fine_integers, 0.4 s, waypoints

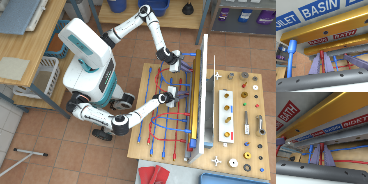R 627 110 872, 56 58 -59, 11 -76 -64, 15. L 607 227 984, 62 23 -75, 15 -97 -17, 15. Base. Camera 607 -512 2159, -20 38 -90, 95 31 -8
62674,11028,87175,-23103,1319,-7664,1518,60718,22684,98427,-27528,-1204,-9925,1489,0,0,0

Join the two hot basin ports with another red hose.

62498,10994,87183,-23133,1343,-7597,2819,60536,22651,98333,-27581,-1200,-9811,2789,-31,-6,0
